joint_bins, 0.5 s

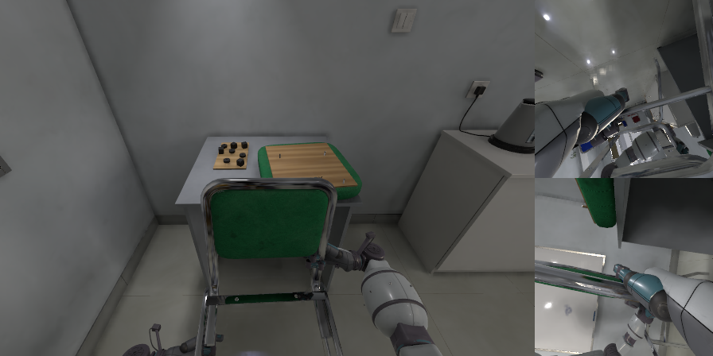R joints 57 15 -7 57 113 -108 16, 646 -139 689, -72 59 37, 54 81 -22, 0, tips 84 118 98, 32 64 97, 7 55 79. L joints 32 16 -1 60 109 -92 72, 535 163 470, 21 -77 61, 9 63 77, 0, tips 71 -123 96, 33 -58 71, 7 -57 71. Torso joints 337. Base. Head 0 35. Camera 254 0 1303, 81 0 -58, 0 -100 0

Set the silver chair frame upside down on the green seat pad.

123 125 133 124 123 125 129 0 128 128 128 128 128 128 128 127 125 122 126 130 127 125 127 130 0 128 128 128 128 128 128 128 129 126 164 128 128 128 128 128
